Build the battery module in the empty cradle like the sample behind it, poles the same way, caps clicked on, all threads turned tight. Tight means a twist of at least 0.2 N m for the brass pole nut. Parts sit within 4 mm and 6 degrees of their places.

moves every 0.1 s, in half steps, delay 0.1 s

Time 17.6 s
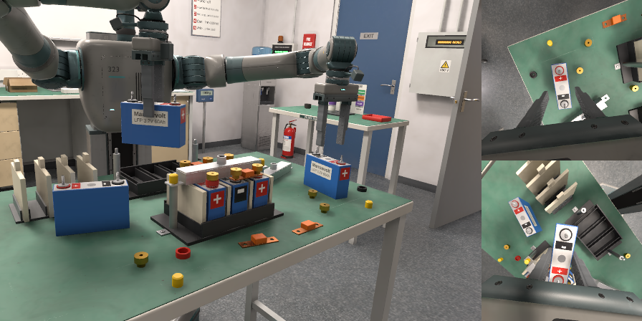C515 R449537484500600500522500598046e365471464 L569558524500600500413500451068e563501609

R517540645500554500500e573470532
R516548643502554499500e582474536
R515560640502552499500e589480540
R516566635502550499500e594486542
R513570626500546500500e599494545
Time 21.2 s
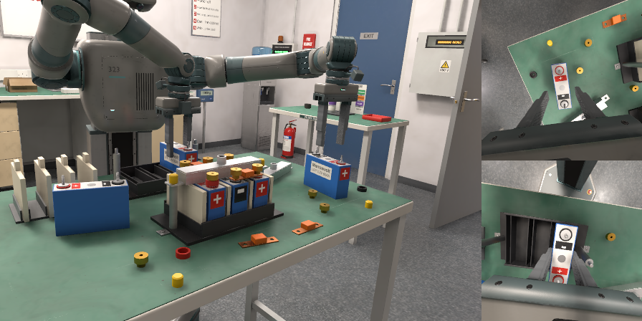C515 R456574534500600500577500564050e403471478 L569558524500600500413500451068e563501609

hold
hold
hold
hold
R496472501 L496522501499502498500
R496446499e481468506 L496548499
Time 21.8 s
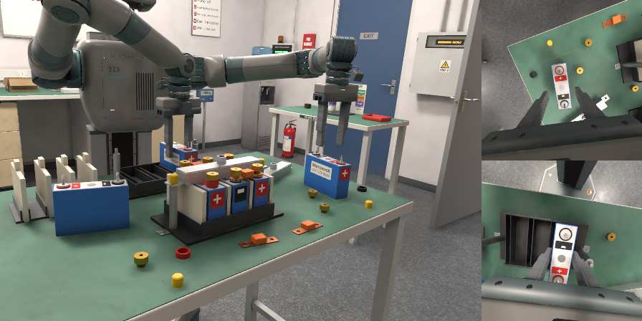C515 R456575534499600500577500564052e403471478 L569558524500600500413500451068e563501609

R492430486499494498500 L496576499
R484434469500488500500 L496582501
R476446440500476500500 L496570501
R468458416500466500516 L496552499
R458470389500456500500 L498530499
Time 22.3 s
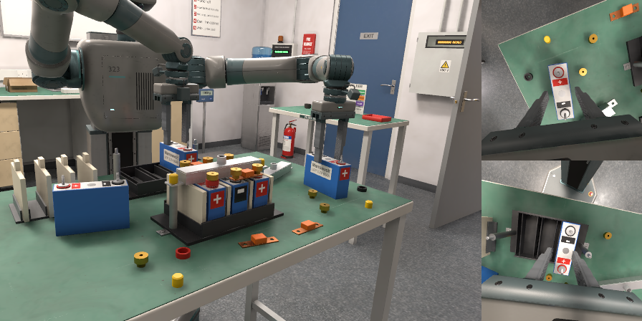C515 R455563529500600500573500569052e395465477 L569572524500600500412500452068e564506609

R449480373500448500500 L498514499500500500460
R446486364500446500500
R445490360498444501500
R445492360498444501500
R447492359498442501500e396540467
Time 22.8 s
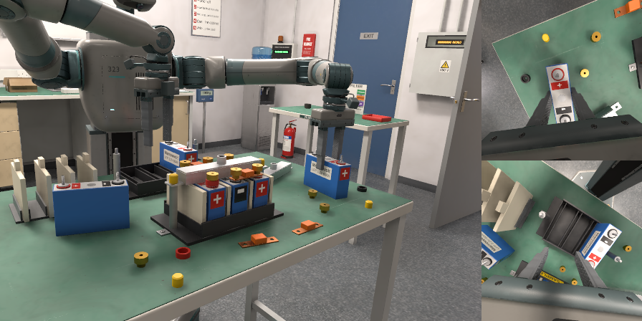C515 R445559504500600501544499590068e372473464 L569576524500600500412500452046e564508609

R445494360498442501500e405540475
R447494359500442500500e410538479 Le499494498
R445496360500444500500
R447496359499444498500
R446500362498444499500
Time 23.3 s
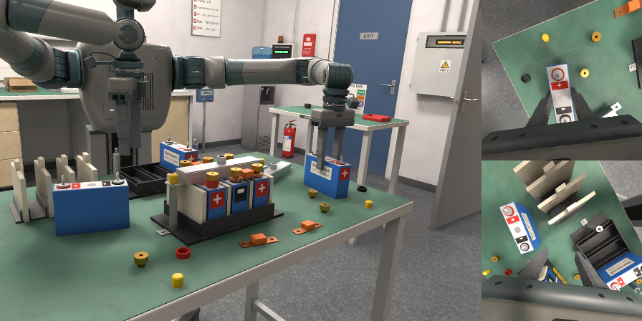C515 R435558474500600501504499600068e351481459 L569576524500600500412500452046e564507609

R447500366498444499500
R454500382498452501500
R463500407498462501500
R476500442498476501500
hold
